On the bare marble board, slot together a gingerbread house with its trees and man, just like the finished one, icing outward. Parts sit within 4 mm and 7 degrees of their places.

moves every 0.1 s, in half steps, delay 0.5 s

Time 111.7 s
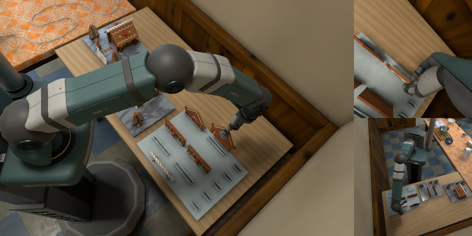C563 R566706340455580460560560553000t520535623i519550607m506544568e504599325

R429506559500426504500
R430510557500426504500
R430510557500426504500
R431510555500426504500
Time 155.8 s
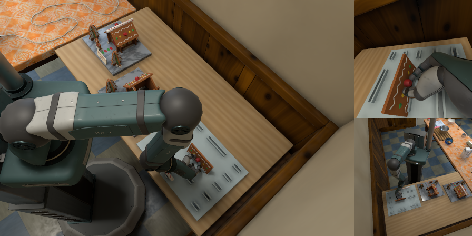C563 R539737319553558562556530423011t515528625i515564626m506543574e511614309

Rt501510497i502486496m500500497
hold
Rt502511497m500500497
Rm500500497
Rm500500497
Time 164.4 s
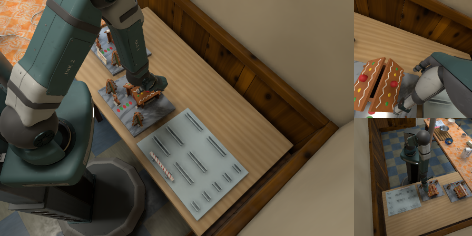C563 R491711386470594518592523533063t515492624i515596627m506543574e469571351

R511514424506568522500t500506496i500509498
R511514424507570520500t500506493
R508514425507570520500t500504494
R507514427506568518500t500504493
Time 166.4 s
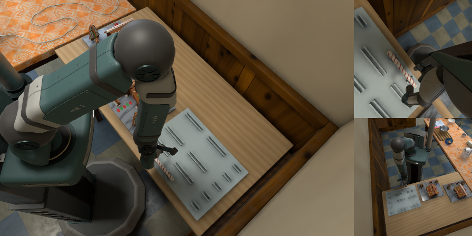C563 R501725318543578545448562441031t517526607i515601625m506543574e493577316

R500500500t500500501m500500501
hold
Ri500504498m500499500
hold
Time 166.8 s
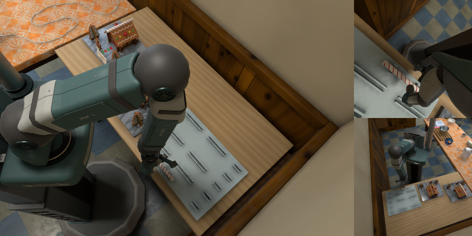C563 R502734314546580538438560449028t517527606i516597626m506544574e500587313

Rt500501499i500499500m500500499
Rt501509496i501483502m500500497
Rt502517492i502467499
Rt500499501i500510497m500500501
Rt499494503
Rt499492504i499523497
Ri500504498
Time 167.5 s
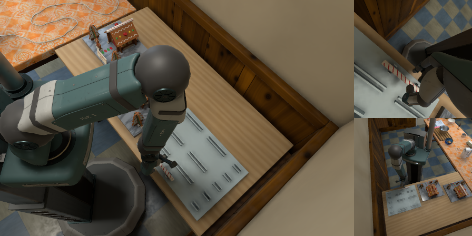C563 R502735314546580538438560449025t517527606i515592627m506543574e501587313

Rt500502501i500497500
Rt500504500i500495497
Rt501503500i500495495
Rt501498500i500495493
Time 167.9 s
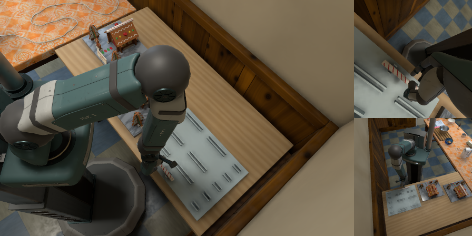C563 R502735314546580538438560449011t518536603i516580628m506543573e501587313

Rt500495500i500496492
Ri500496492
Ri500496492
Rt499493500i500495492
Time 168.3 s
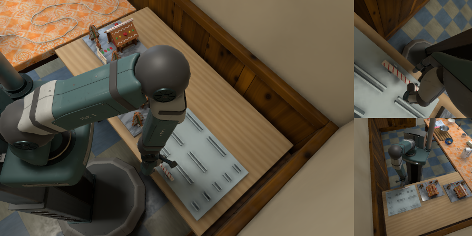C563 R502735314546580538438560449020t517532606i515590625m506543574e501587313

Rt499493500i500495495
Ri501495497
Rt500497500i501496499
Ri501495500
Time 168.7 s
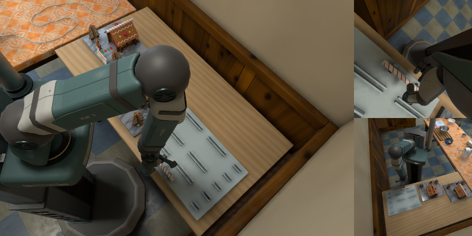C563 R502735314546580538438560449019t518529606i515583615m506543574e501587313

Ri500495500
Ri500495500
Rt500499500i501495500
Ri501495500
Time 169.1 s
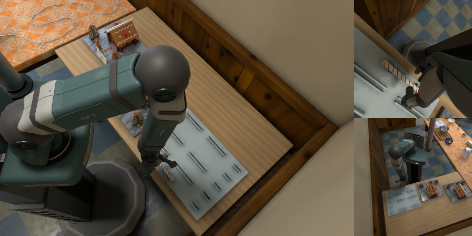C563 R502735314546580538438560449023t517523606i516577608m506544574e501587313

Ri501495500
Ri500495500
Ri500495500
Ri500495500
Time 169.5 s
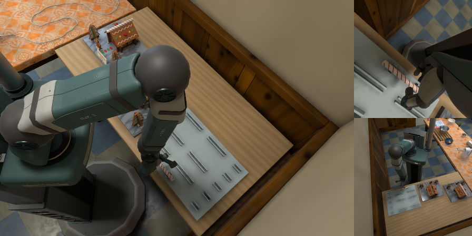C563 R502735314546580538438560449021t517522606i517571608m506543574e501587313

Ri501495500
Ri501495500
Ri501495500
Ri500495500
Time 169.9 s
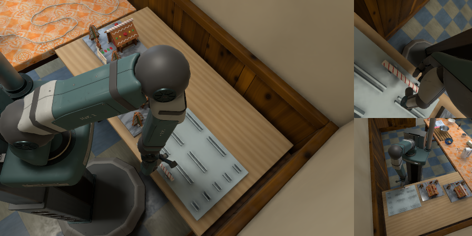C563 R502735314546580538438560449018t517521606i518565608m506543574e501587313

Ri500495500
Ri500495500
Rt500504499i501496498m500500499
Rt500501500i500499500m499500500
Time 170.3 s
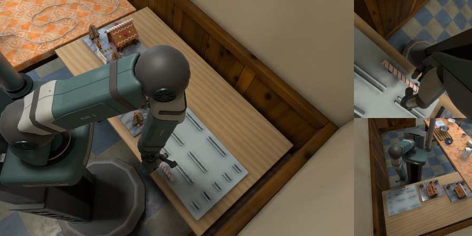C563 R502735314546580538438560449016t517521606i518559608m506543574e501587313

Rt500504500i500498500m500500501
Rt501504501i500499501m500500501
hold
Rt501505500
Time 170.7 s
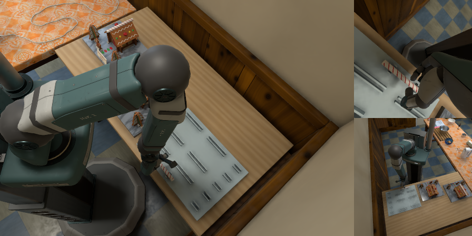C563 R502735314546580538438560449013t517521606i519554608m506543574e501587313

Rt500505500
Rt500505500
Rt500503503
Rt500493511
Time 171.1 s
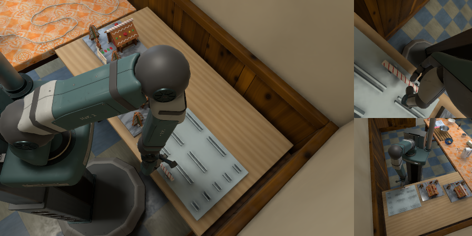C563 R502735314546580538438560449007t517525606i519552608m506543574e501587313

hold
Rt499490510
Rt499492507
Rt499493505
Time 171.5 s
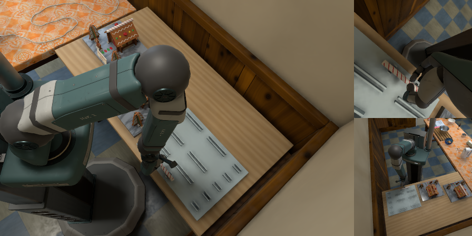C563 R502735314546580538438560449001t518531607i519551608m506543575e501587313

Rt499494503
Rt499495502
hold
Rt500498501
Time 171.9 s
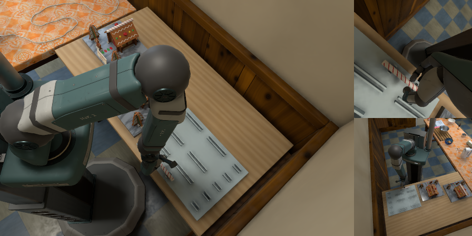C563 R502735314546580538438560449008t517524618i519551608m506543575e501587313

Rt500499501
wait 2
R498512495t500497500
R498524490500502500500
R498536490
R500540496
R502534501
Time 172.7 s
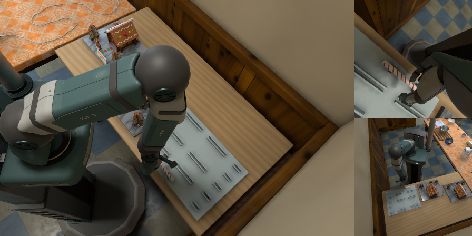C563 R502735314546580538438560449019t515513625i519551608m506543575e501587313

R507524505500498500500
R505512504
hold
hold
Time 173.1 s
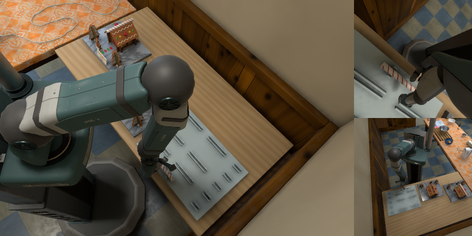C563 R502740313546580538438560450022t516511624i519551608m506543575e503592311

hold
Rt500504500
Rt499506500
Rt498506500
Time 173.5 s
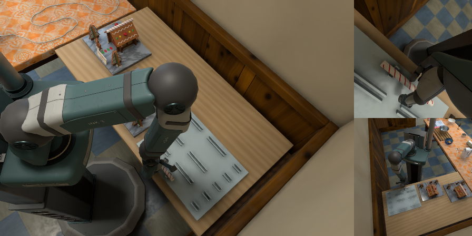C563 R503745314546580538438560449022t515510624i519551608m506543575e506598312

Rt499506500
Rt500505500
Rt500505500
Rt500505500
Rt500505500
Rt500505500
Rt500505500
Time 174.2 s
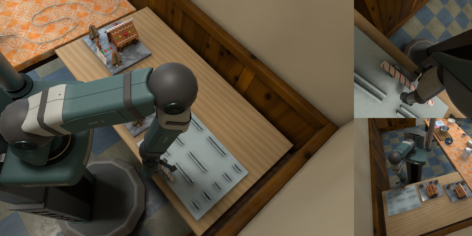C563 R503744314546580538438560449016t514516624i519551608m506543575e506598312

Rt500505500
Rt500505500
R500498500t501505500
R500488500t502505500
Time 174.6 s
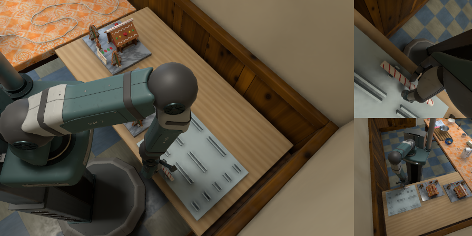C563 R503744314546580538438560449010t514522624i519551608m506543575e506598312

R500472500t502505500
R499446502t501505499
R496424509500494500500t501505499
R490418539500476500500t501505499
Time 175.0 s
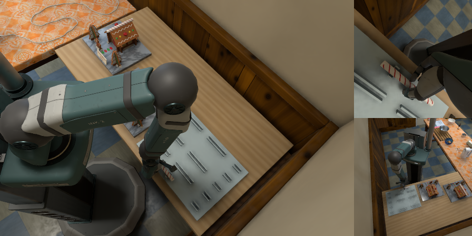C563 R503744314546580538438560449005t514527625i519551608m506543575e506598312

R482426573500456500500t501505499
R477444601500440500500
R474460613500430500500
R474470617500428500500
